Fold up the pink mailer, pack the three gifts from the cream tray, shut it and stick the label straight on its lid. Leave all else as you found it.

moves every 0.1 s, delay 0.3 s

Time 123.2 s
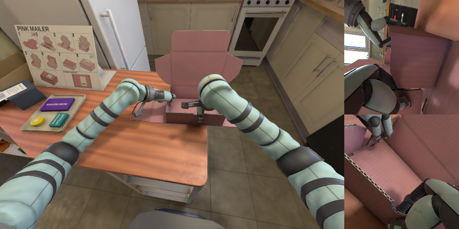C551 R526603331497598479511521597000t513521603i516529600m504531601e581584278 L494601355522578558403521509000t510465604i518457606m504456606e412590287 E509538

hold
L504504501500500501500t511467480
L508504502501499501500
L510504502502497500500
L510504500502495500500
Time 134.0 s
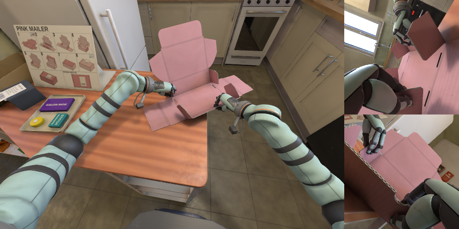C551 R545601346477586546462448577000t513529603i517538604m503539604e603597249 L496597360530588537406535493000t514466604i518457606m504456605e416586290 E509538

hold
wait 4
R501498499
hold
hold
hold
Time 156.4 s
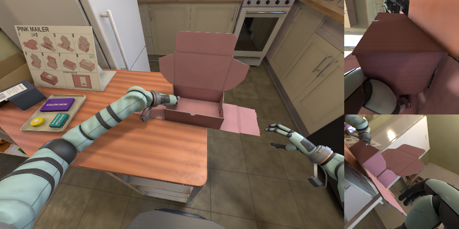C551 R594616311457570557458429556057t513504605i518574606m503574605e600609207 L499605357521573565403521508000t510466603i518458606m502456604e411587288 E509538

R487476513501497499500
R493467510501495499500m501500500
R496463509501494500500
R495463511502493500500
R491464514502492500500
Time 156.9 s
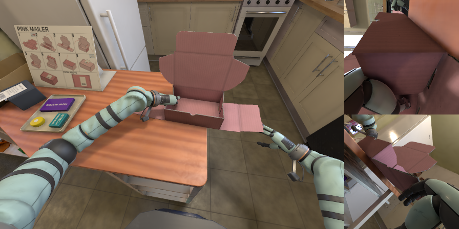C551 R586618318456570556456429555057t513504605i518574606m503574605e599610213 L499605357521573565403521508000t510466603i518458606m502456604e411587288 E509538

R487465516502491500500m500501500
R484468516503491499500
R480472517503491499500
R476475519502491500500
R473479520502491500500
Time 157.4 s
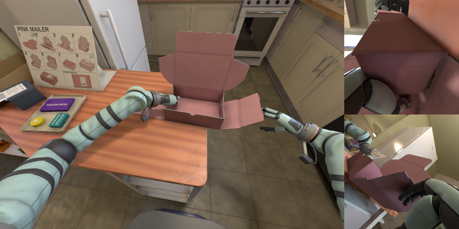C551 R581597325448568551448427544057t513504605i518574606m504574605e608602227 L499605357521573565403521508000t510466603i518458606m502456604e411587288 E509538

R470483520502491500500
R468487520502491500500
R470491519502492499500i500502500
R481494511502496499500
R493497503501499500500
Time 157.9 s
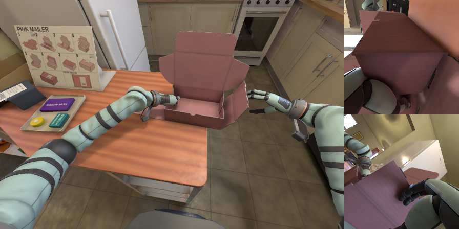C551 R567586336440567544441426531056t513504605i518573606m504574605e606597245 L499605357521573565403521508000t510466603i518458606m502456604e411587288 E509538

R499499500i500502499
hold
Ri500502499
Ri500502500
R494500502500501498500i500502500
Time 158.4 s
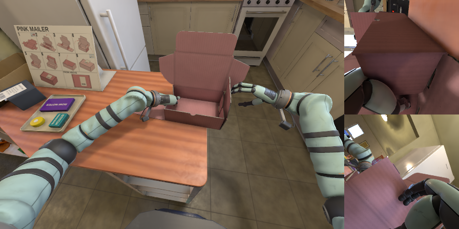C551 R560584339438566542439426526057t513504605i518573606m504574605e604596249 L499605357521573565403521508000t510466603i518458606m502456604e411587288 E509538

R485500505501502494500
R479501507502503490500
R478504508501502488500
R480507507500501486500
R485509506499501484500
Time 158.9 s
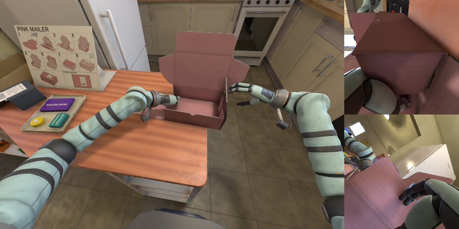C551 R557584340441568543436428526057t513504605i518574605m504574605e603596250 L499605357521573565403521508000t510466603i518458606m502456604e411587288 E509538

R490509505499501483500i501502501
R492508504499501483500
R494508503499500483500
R495508503499500482500i500499500
R497508503499500482500i500498500
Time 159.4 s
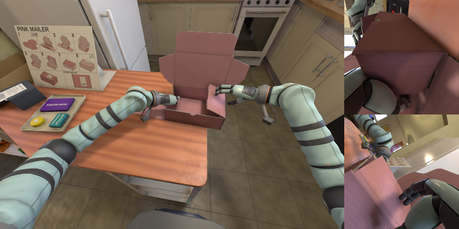C551 R549589344466583545418450528058t513504605i518576605m504574605e604590257 L499605357521573565403521508000t510466603i518458606m502456604e411587288 E509538

R498509503499499483500
R499508502499499487500i500498500
R500504501500500493500i500497500
hold
hold
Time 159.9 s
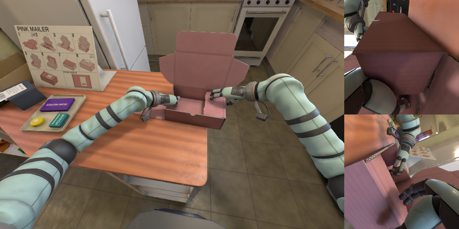C551 R548594345493590544406479528058t513504605i518576605m504574605e605584263 L499605357521573565403521508000t510466603i518458605m502456604e411587288 E509538

R500503501499500494500t500502500i500499500m500497500e495499505
R500506502499499488500t500505500m500495500
R499508503500498486500m500495500
R499508503501498487500t500504500i500500501m500495500
R501507502501499490500t500504500i500500501m500500499
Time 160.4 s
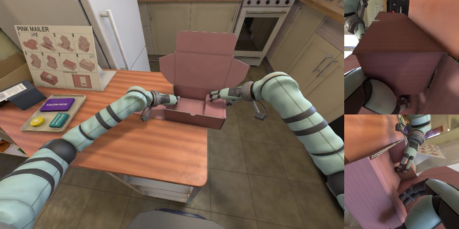C551 R548595345500590543405486528057t513505605i518575605m504574605e605583264 L499605357521573565403521508000t510466603i518458605m502456604e411587288 E509538

R503507501502499494500t500504500i500499500m500501500
R504507500503498496500t500504500i500502500
R505507500504498497500t500504500i500503500
R506506502505498497500t500504500
R506506504505499497500t500504500
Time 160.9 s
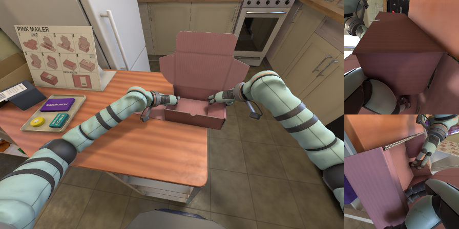C551 R549599347516587546403505525049t513511605i518576606m504570605e603581266 L499605357521573565403521508000t509466603i518458605m502456604e411588288 E509538

R506506505505500496500i500501500
R506506505504500496500t500503500i500501500m500499500
Rt500503500i500501500m500499500
R502501501501500499500i500501500m500499500
Rt500503500i500501500m500499500
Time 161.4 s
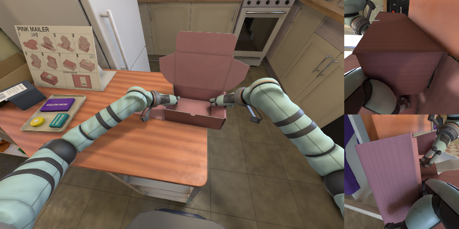C551 R552603348520582554403509523047t513516605i517579606m504572605e604584263 L499605357521573565403521508000t509466603i518458605m502456604e411588288 E509538

Rt500503500i500501500m500499500
Ri500501500m500499500
Rt499503500m500499500
Ri500501500m500499500
Rt500503500m500499500
R500500500t500503500i500501500m500499500
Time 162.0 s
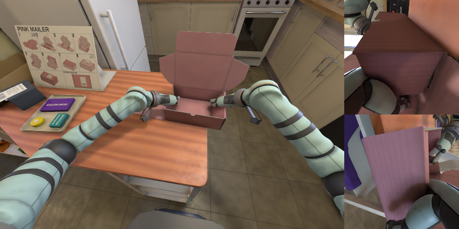C551 R553604349522580556403510523044t513521605i518582606m503574605e604585263 L499605357522573565403521508000t509466603i518458605m502456604e411588288 E509538

R500501500t500503500m500499500
Ri500501500
R500501501t500502500
R500502501t500502500m500499500
Rt500503500
R501501500t500503500
Rt500503500
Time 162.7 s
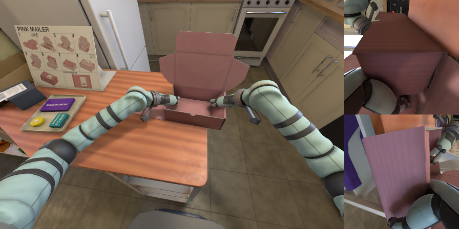C551 R553604349522580556403510523040t513526605i518584606m503574605e604585263 L499605357522573565403521508000t509466603i518458605m502456604e411588288 E509538

Rt500503500m501500500
Rt500503500
Rt500503500
Rt500504500
Rt501510496i500493501m500496500
Rt502522489i500483502m500491499
Rt504531481i499475501m500486498
Ri499480500
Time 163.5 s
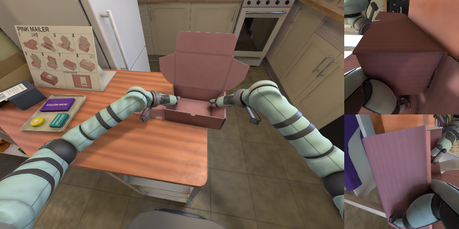C551 R553604349522580556403511523036t513531605i518584606m504575605e604585263 L499605357522573565403521508000t509466603i518458605m502456604e411588288 E509538

Rt504530482m500492499
Rt504530482
Ri500494499m500498500
hold
R498501500501498502500
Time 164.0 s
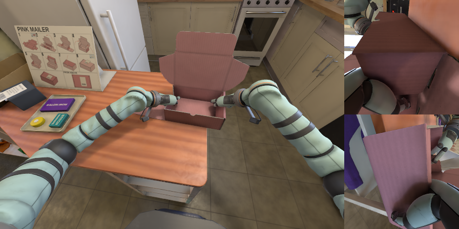C551 R553604349524580555404512524015t514536603i517565607m503563604e604584263 L499605357521573565403521508000t510466603i518458606m502456604e411588288 E509538

Ri500494499
R497501500501498501500 Lt506475488i498519490m502509496
R498501500500498496500t503529482 Lt502490497i499508497m501503499
R499500499499498491500 L500507501t500501500i500499500m500499500
R499499499498498488500t503529483i500489498m500492499 L499506501
R499499500498498487500t503534483i500485496m500489498 L499504501t501501500i500499500m500498500
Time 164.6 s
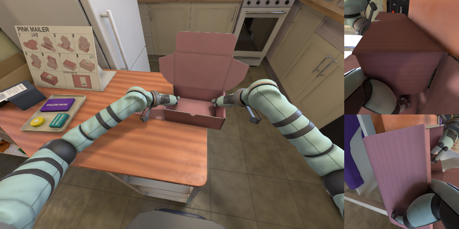C551 R554604349527580554404516525013t514538603i517565607m503563604e603583265 L499605357521573565403521508000t509467603i517457606m501456605e411588288 E509538

R500499499497498487500t503531484 Lt501502500i500498500m500498500
R500499499497499487500t503529483i500486495m500490497 L500500500t501505500i500493500m500494500
R500500499499500491500i500483496m501488497 L499483498501501500500t503512500i500486499m500489500
R501500500t502525484i501481496m501485497 L496463495501502499500t504519500i500483499m501486500
L492455494500502499500t504526500i500482500m501485501
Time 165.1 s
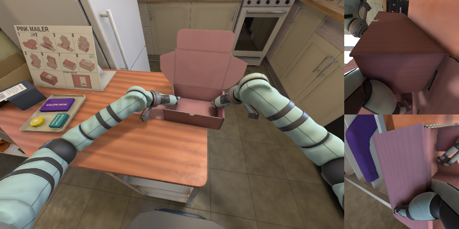C551 R555603348544575550410539521005t514547602i516566606m503563604e601578270 L499605357521574564403521508005t509470603i518454606m501453605e411587288 E509538

L487459495498501499500t502520500i500482500m502483500
L479466498496499498500t500510500m501486500
Rt500526483m501487496 L472474500494498497500t499501501m501491500
L463484501492496497500
R500501499500500499500 L456492503490494496500
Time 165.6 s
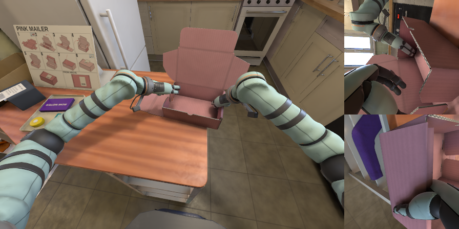C551 R555603348546574550411541521004t515546603i517565605m503561605e601577270 L493585354523575562403523509056t513497604i518428605m503430605e403575290 E509538

R501503498501500502500 L453495504490493496500t500499500
R502505498502500506500 L451498505489492496500
R503507498502500509500 L450499505488492496500
R504507499503500509500t499526484i500483496 L450499505488492496500
R504507499503500509500 L453500504489492495500
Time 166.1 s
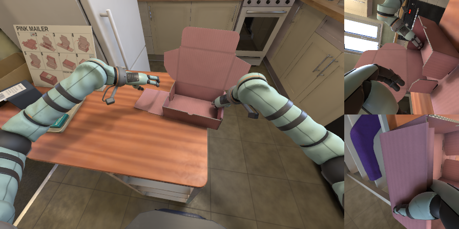C551 R555604348542575551409536521004t515546603i517565605m503561605e603578268 L469581356523583550405530493057t512495605i518426605m503426605e389567282 E509538

R504507499503500509500 L457503504490493494500
R504507498503500509500 L466509503491495492500
R504507498503500508500 L477516502492497489500
R503505499503500505500t498526484 L487522501494498486500
R501502500e496507497 L494527501496499485500
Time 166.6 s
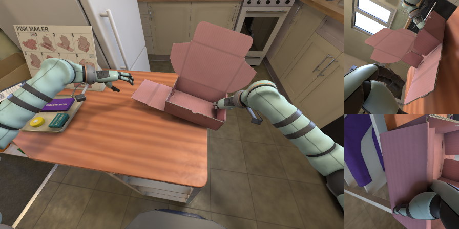C551 R556607348526580554404517522004t515546603i517565605m504561605e606584262 L445583358528589535411538475057t512495605i518426605m503426605e382565274 E509538

L498529500497499484500
L501528499497499485500
L507521498498499487500
L514513497499499490500
Rt497526484m500487495 L520507496500499494500
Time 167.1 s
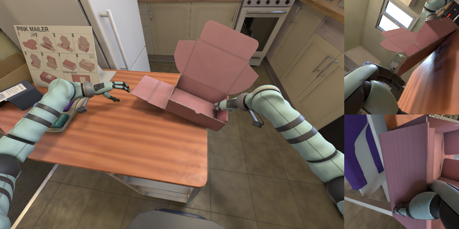C551 R557609348522581555403511522005t515546603i517565605m504561605e605586260 L442598358553580528426560469057t512495605i518426605m503426605e387581270 E509538

L525502495502499496500
L527500495502498496500
L526500495502498496500
L516499496
hold
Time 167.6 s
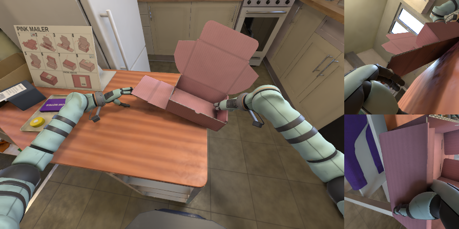C551 R557609348521581554403511522005t514546603i517565605m503561605e605586260 L453602357562572531436569468057t512495605i518426605m503426605e392590268 E509538

Rt497525484i501483496 L501499499
hold
R500500500502501498500 L501498500500501500500
R498497500500501493500 L506493503502506500500
R497494500499500488500t496525485m501487495 L511487506503513499500
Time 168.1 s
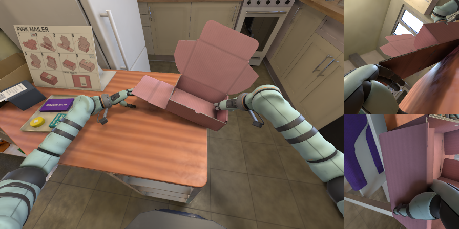C551 R557609348521581554403511522004t514546603i517565605m503561605e605586260 L457602356563571532437571468057t512495605i518426605m503426605e394592267 E509538

R496493501499500486500 L514484506503514499500
R496492501498500485500 L515483504503511499500
R496492500498500484500 L516482500502508499500
R497492499498501485500 L516481498502506500500
R498495499499501490500 L517482498502506500500
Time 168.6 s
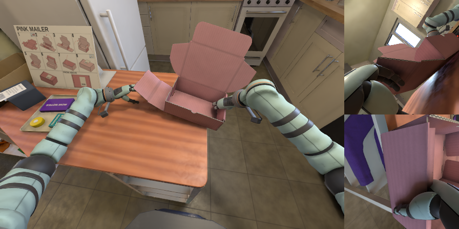C551 R555606348535578551406528521005t514546603i517565605m503561605e603581266 L463596358570568522434573483057t512495605i518426605m503426605e400589277 E509538

R499498499500500495500t495524485 L519485497502506500500
L521487497501505500500
L521488497501505499500i500498500
L521490497501506499500
L522492497502506500500
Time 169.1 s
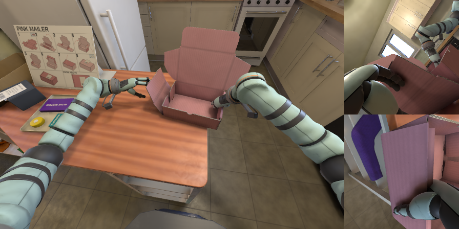C551 R555604348545574550411541521005t514546603i517565605m503561605e601577270 L472589357572568517433573493056t512495605i518427605m503426605e403587282 E509538

L523493497502505500500i500498500
L522494496501505500500
Rt494524485 L514496497i500498500
L505497499501501499500i500498500
L501498499
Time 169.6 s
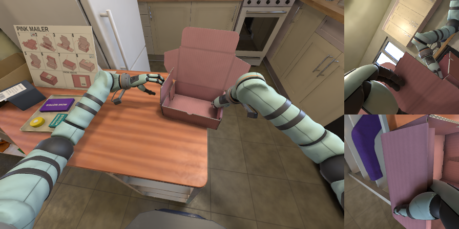C551 R555604348546574550411541521005t514546603i517565605m503561604e601577270 L484584356574567511433574502056t512495605i518426605m503426605e409585287 E509538

L500499499500500500500i500498500
L501499500
L508498507502504502500i500498500
Rt494523486 L516499513504507504500
L521501511505506507500
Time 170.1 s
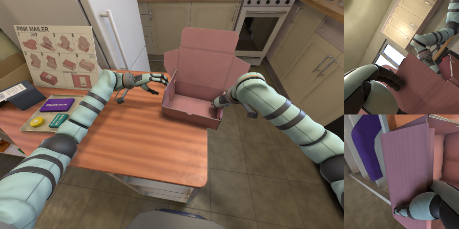C551 R555603348546574549411541521005t514546603i517565605m503561604e601577270 L486584356574566510433575503057t512495605i518426605m503426605e412585289 E509538

L522503505507503510500e514486514
L520506500508500513500
L516508498509499514500
L512509497509499515500
L510508498509499516500
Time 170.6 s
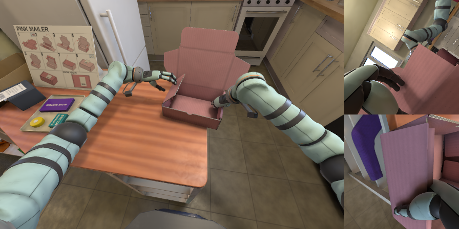C551 R555603348546574549411541521005t514545603i517565605m503561604e601577270 L495585360567574510426565516057t512495605i518425605m503426605e420579297 E509538

L507508499509500517500
L505508499509500517500i500501500
L504509500509500516500
L502508501509501515500i500502500
L501505500506501510500
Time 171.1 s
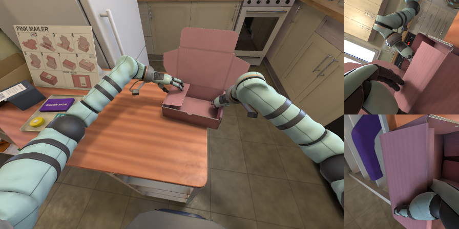C551 R555603348546574549411541521005t513545603i517565605m503561604e601577270 L500592360539588526409533525058t512495605i518424605m503426605e420573300 E509538

Li501503500
L500500500
Li501503500
hold
L499500499501500500500t500498500i500504500m500502500
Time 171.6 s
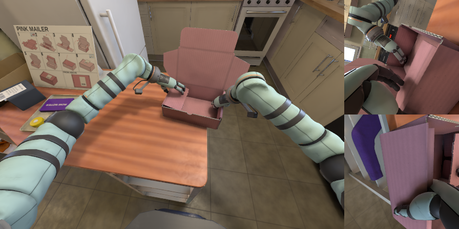C551 R555603348546574549411541521005t513545603i517565605m503561604e601577270 L500594361527590534406518528057t512495605i518424605m503426605e421571301 E509538

L500503499503500505500t500495500i500507500m500505500
L501506499506500510500
Rm502486495 L502506500507501511500t500496500i500501500m500505500
L501506500507501510500t500496500m500505500
L499507500507501508500t500496500m500505500
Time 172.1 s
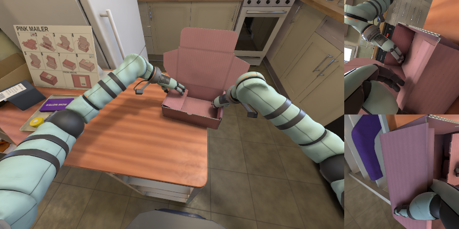C551 R555603348546574549411541521005t513545603i517565605m503561604e601577270 L500596361520590538405509529050t513492605i518428605m503430605e421570301 E509538

L498507501506502505500t500496500m500501500
L497507502505502502500t500496500
L496507503505502500500t500496500m500499500
L495506504505501500500t500496500
L497505506506500501500t500496500
